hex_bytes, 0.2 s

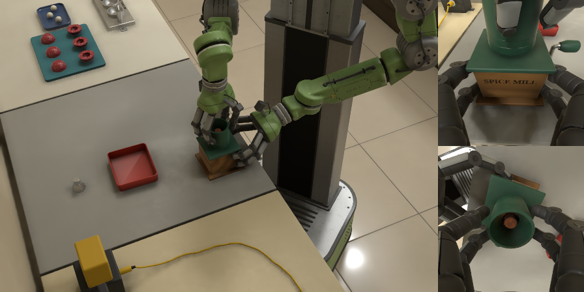R -44 1060 1100, 0 100 0, -72 0 -70, 53, tips 18 -35 146, 18 34 146, -18 35 146, -18 -34 147. L -14 1139 1112, -86 34 -39, -41 1 91, 77, tips 18 46 146, 18 -47 146, -18 -47 146, -18 46 146. Base. Camera 2002, -3 71 70, 100 4 0

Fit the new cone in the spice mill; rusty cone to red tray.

8007F97F98027FE81DA958008218008007DE8008007DE80080082180080080080080080080081E800800800800800800800800800800800800800800800
